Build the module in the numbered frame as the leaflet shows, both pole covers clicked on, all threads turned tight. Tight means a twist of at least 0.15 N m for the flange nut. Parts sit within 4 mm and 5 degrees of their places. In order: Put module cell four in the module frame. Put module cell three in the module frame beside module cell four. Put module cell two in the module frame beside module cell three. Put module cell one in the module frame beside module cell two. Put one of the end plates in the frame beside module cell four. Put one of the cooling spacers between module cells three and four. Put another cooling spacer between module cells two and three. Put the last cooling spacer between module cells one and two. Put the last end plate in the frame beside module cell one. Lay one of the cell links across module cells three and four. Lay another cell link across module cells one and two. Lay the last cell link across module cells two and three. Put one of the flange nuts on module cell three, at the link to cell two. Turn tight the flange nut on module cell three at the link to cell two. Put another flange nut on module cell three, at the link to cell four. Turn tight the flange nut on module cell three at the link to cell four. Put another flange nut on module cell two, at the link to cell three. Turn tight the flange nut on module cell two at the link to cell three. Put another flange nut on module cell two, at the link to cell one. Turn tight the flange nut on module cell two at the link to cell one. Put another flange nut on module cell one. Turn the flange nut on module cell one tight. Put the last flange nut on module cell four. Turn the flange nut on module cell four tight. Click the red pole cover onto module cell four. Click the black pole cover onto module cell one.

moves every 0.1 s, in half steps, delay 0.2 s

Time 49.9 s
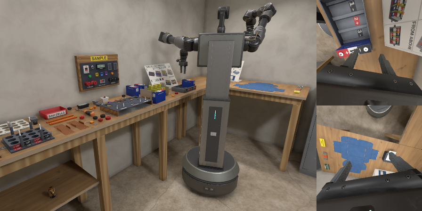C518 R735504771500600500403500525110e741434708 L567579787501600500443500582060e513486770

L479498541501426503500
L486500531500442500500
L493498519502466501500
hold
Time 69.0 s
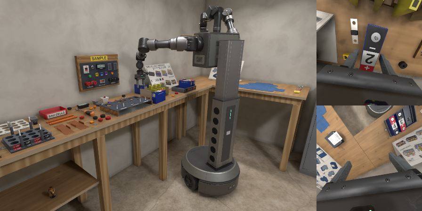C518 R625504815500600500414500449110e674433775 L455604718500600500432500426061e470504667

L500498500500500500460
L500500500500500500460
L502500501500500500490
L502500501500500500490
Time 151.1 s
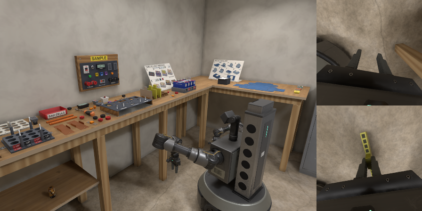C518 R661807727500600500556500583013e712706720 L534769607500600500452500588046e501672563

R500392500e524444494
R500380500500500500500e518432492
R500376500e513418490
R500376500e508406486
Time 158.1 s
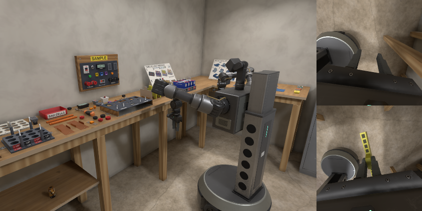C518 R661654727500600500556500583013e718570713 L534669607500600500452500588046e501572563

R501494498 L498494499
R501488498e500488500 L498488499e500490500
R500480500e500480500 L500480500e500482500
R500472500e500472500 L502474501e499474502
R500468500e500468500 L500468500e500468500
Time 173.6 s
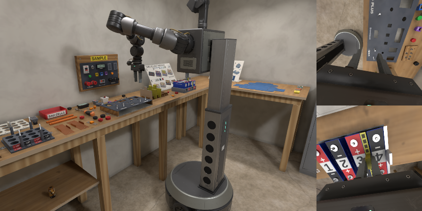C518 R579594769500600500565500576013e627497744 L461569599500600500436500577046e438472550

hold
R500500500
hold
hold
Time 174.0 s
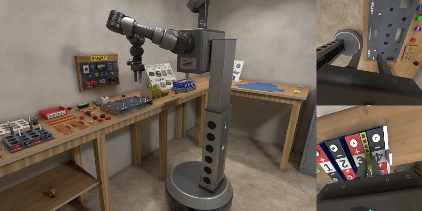C518 R579595769500600500565500576026e627498744 L461569599500600500436500577046e438472550

hold
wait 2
R500472500
R497442497
R486408488
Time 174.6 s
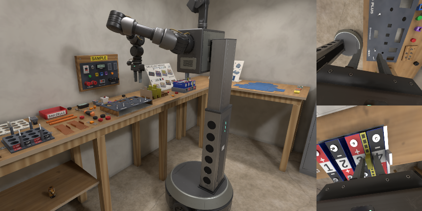C518 R579594769500600500565500576026e627497744 L461569599500600500436500577046e438472550

R471398471
R440414446e472454500
R416446424498502499503e439450502
R400478411e421460503
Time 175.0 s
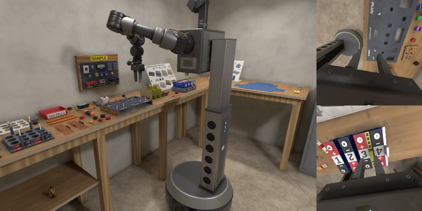C518 R573576764499600500565500576026e627489743 L461569599500600500436500577046e438472550

R395492406
R397500403
R397500403500502500500
R399500403
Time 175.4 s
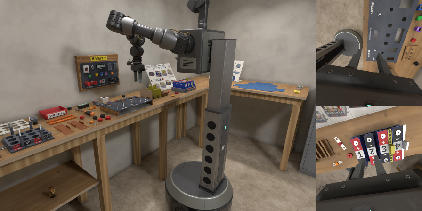C518 R556573749500600500566500576029e611484743 L461569599500600500436500577046e438472550

R398500405e386490483
R398498405e385490476
R395498406500500500503e383492468
R396498405e380488456
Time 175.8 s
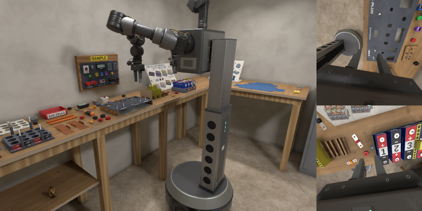C518 R534573728500600500566500575029e589482741 L461569599500600500436500577046e438472550

R396500405499502502500e381480446
R398498405e386484440
R396498405e389494434
R399500403e392504427
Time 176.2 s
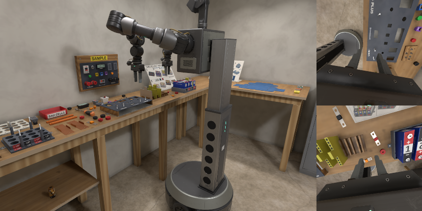C518 R514573710500600500567500574032e566479731 L461569599500600500436500577046e438472550

R399504408
R413520420500502500503
R432538438
R461554463
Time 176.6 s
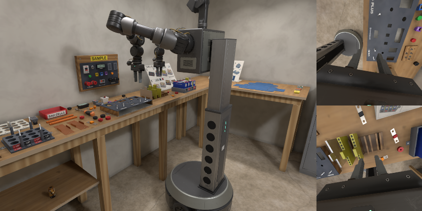C518 R497573694500600500567500574032e546481717 L461569599500600500436500577046e438472550

R484556485
R498538499
hold
hold
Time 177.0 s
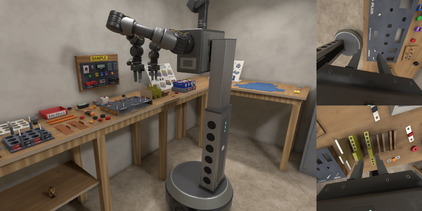C518 R490583687500600500568500574035e540489712 L461569599500600500436500577046e438472550

hold
hold
hold
hold
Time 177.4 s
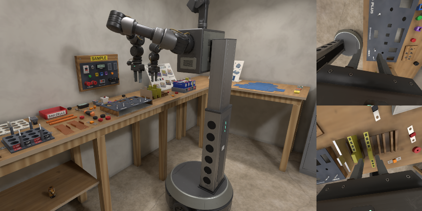C518 R490584687500600500568500574035e540489712 L461569599500600500436500577046e438472550

hold
hold
R506518502
R507536505
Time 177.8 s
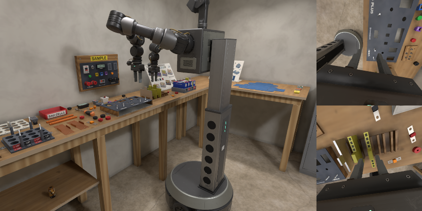C518 R490584688500600500568500574035e540489712 L461569599500600500436500577046e438472550

R509550506500498500500
R503550503
R502546501
R500538500
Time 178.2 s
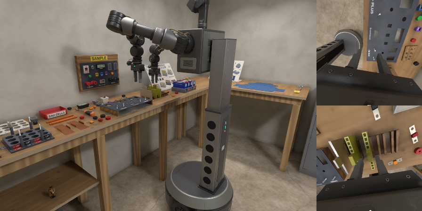C518 R491590688500600500567500574035e540494712 L461569599500600500436500577046e438472550

R500524500
R501510498
hold
R500500500500500500465
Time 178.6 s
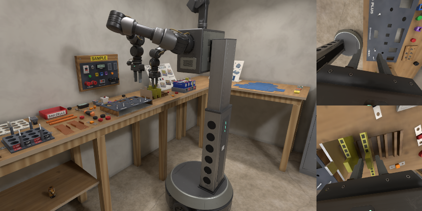C518 R491597688500600500567500574035e539498712 L461569599500600500436500577046e438472550

hold
hold
hold
hold
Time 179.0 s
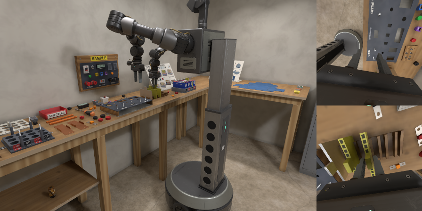C518 R491597688500600500567500574014e539498712 L461569599500600500436500577046e438472550

hold
R502474501
R502448501
R500420500e511436504
R504406501
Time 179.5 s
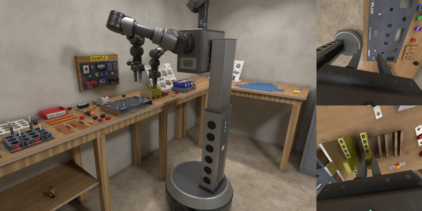C518 R491595688500600500567500574013e540495713 L461569599500600500436500577046e438472550

R516390513
R534386529
R559404552
R581432573
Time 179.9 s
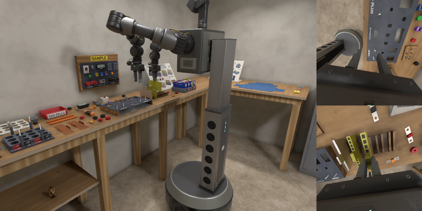C518 R493576690500600500567500574013e545481715 L461569599500600500436500577046e438472550

R597464586
R600484589498498499500e606486568
R602498590e606490559
R602500590
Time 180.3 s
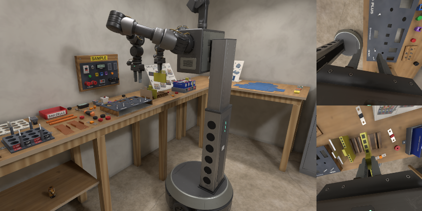C518 R508564703499600500567500574013e564474728 L461569599500600500436500577046e438472550

R602500590
R602498590502498501500
R604498591
R604498591500498500500
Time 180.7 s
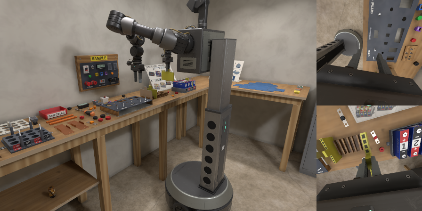C518 R530564723499600500566501575013e586474737 L461569599500600500436500577046e438472550

R602498590e609508518
R600498589501498498500e603508511
R600498589e599508505
R601500588e594514501
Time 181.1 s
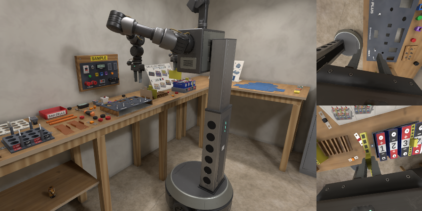C518 R549564740499600499565501576013e608476742 L461569599500600500436500577046e438472550

R592506582e584518499
R578516568500498500500e561520498
R548532543
R520542519
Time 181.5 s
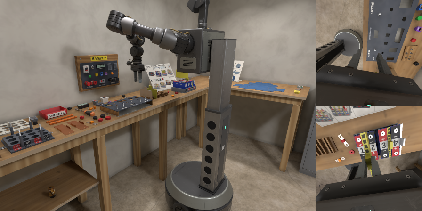C518 R567565756499600499564501576013e624480742 L461569599500600500436500577046e438472550

R501532503
hold
hold
hold
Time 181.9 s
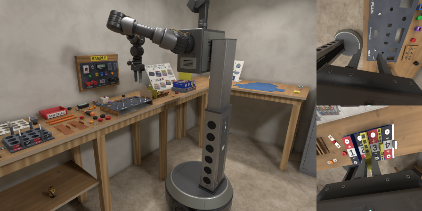C518 R570571758500600500564500577013e625483742 L461569599500600500436500577046e438472550

hold
hold
R498500499
hold
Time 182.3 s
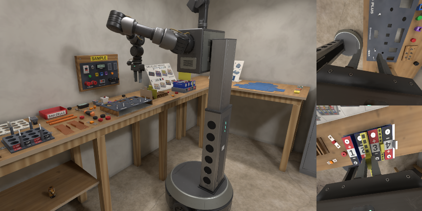C518 R570571758500600500564500577013e625483742 L461569599500600500436500577046e438472550

hold
R500504500
R499510502501502498500
R499516502
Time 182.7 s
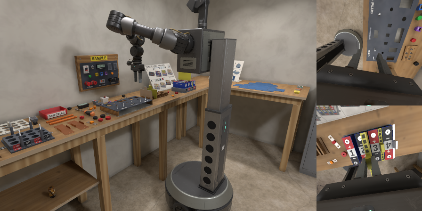C518 R570571758500600500564500577013e625483742 L461569599500600500436500577046e438472550

R498522499
R501536498503500503500
R503550499504500506500
R503556497504500506500
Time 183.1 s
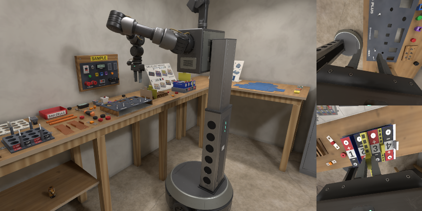C518 R569575758501600500565499576013e624485743 L461569599500600500436500577046e438472550

R503554497504500506500e514538503
R501540498e512532503
R501526498
R501510496
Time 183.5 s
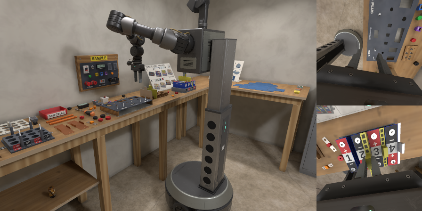C518 R570585758497600503565500576013e626491744 L461569599500600500436500577046e438472550

R505506493
R504508495
R501514498498500499500
R497522503495500496500
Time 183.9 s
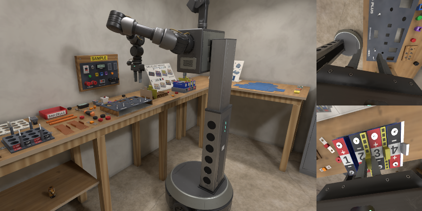C518 R570588757497600503565500576013e626493744 L461569599500600500436500577046e438472550

R493528506494500493500
R493528506
R495522502499500497500
R500512500
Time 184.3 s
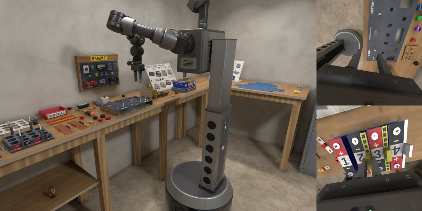C518 R570593758499600500565500576013e622495744 L461569599500600500436500577046e438472550

hold
hold
hold
hold
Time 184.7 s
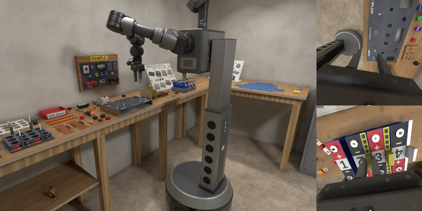C518 R569595758500600500565500576013e621495745 L461569599500600500436500577046e438472550

R500502500500500500513
hold
hold
hold
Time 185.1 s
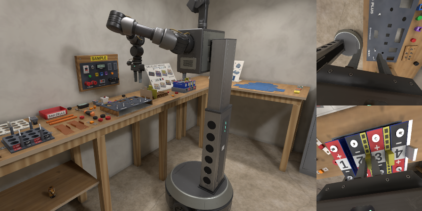C518 R569595758500600500565500576026e621496745 L461569599500600500436500577046e438472550

hold
hold
R500472500
R496442499
R484406487
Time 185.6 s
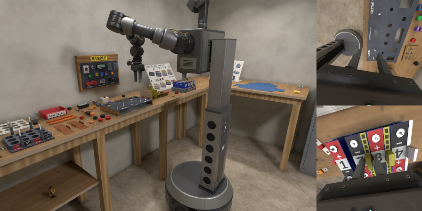C518 R569595758500600500565500576026e621495744 L461569599500600500436500577046e438472550

R471396469
R442414445e458452496
R416448424499502497503e427460499
R398478410e399472499
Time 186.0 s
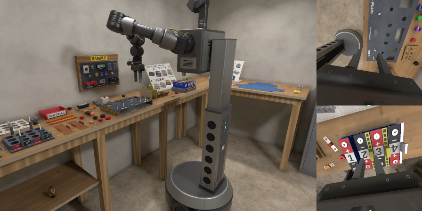C518 R566578755500600500565500576026e620487744 L461569599500600500436500577046e438472550

R393494406e396482495
R394500404
R399502403499502502500
R399498403
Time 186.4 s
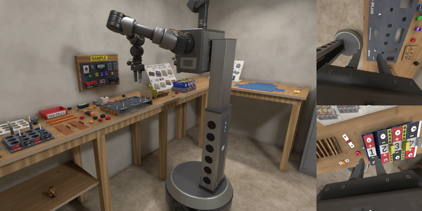C518 R547573738501600500565499576029e600483743 L461569599500600500436500577046e438472550

R399500403
R394500404e377494457
R394502404500502500503e375488446
R395500406e378478434
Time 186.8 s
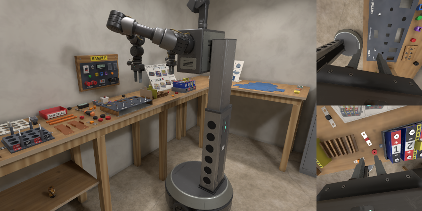C518 R527573720500600500566500575029e578482737 L461569599500600500436500577046e438472550

R398500405e386486429
R396498405e391494422
R399498403
R396498405499502502500
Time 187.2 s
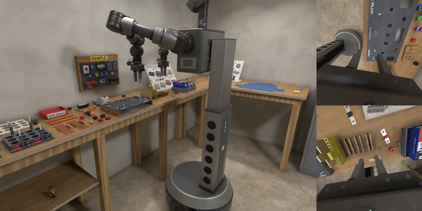C518 R507574701501600500567499574032e555480723 L461569599500600500436500577046e438472550

R399504408
R413522420500502500503
R431540436
R460554465
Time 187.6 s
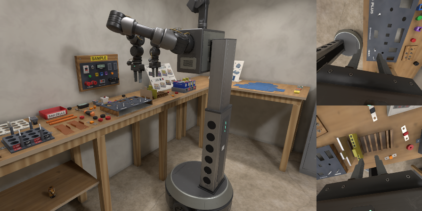C518 R485575682501600500567500574032e537483706 L461569599500600500436500577046e438472550

R484554487
R500538500
hold
hold
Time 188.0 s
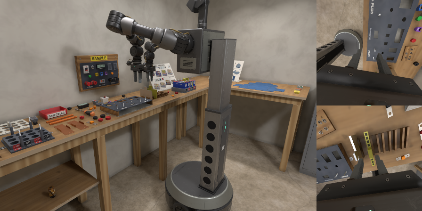C518 R480583677501600500568499574035e531490700 L461569599500600500436500577046e438472550

hold
hold
hold
R499500502
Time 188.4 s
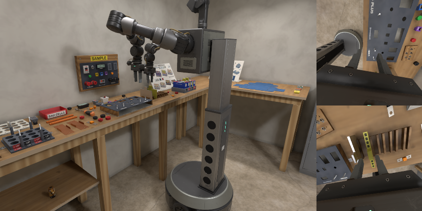C518 R480584677500600500568500574035e531491700 L461569599500600500436500577046e438472550

hold
hold
R504518501
R507534505
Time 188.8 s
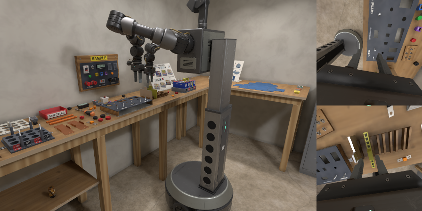C518 R480584677500600500568500574035e531491700 L461569599500600500436500577046e438472550

R507548505
R503548503499500502500
R500544500
R500536500
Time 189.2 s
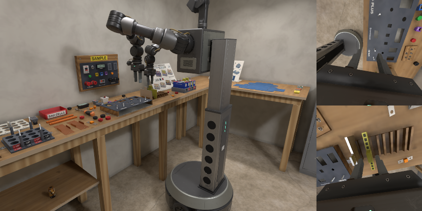C518 R481591677501600500568500574035e531496701 L461569599500600500436500577046e438472550

R500522500
hold
hold
R500500500500500500465
